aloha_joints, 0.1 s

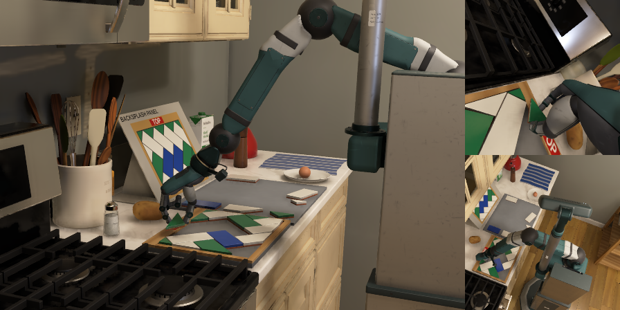R joints -102 59 91 -8 -13, -82 616 63, 13 5 -99, -39 92 -1, 15, tips 15 25 125, 16 67 125, 7 44 66. Torso joints 852. Base. Camera -1463 -21 540, 92 33 -20, 34 -94 3
[-1.786, 1.036, 1.588, -0.135, -0.228, 0.16, 0.015, 0.025, 0.125, 0.016, 0.067, 0.125, 0.007, 0.044, 0.066, 0.852, 0.000, 0.000, 0.000]

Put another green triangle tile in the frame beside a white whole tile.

[-1.783, 1.038, 1.587, -0.135, -0.230, 0.01, 0.016, 0.030, 0.124, 0.016, 0.062, 0.124, 0.007, 0.044, 0.066, 0.852, 0.000, 0.000, 0.001]
